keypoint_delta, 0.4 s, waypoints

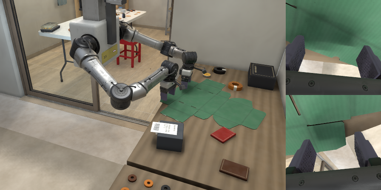R 162 689 1229, 3 100 4, -62 5 -78, 70. L 291 688 1387, 0 100 0, -36 0 -93, 94. Base. Camera 739, 1 49 87, 100 -3 0

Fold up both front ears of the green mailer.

R500506500 L500506500 B500500500
